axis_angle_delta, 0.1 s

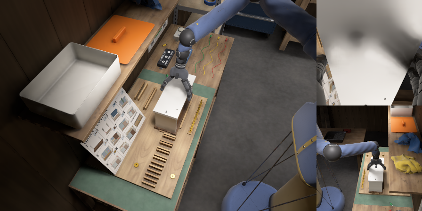R 767 -328 210, 5 26 -96, -98 18 0, 152, tips 0 -91 177, 15 91 178, -15 90 178. Base. Camera 660 635 1332, 14 -59 -79, -98 -21 -1

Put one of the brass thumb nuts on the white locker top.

position: 0.0 0.1 0.5; rotation: 0.12 0.12 0.99 0.3; thumb: 0.0 0.4 -0.1; index: 0.0 -0.4 0.0; middle: 0.0 -0.4 0.0
base: 0.0 0.0 0.0
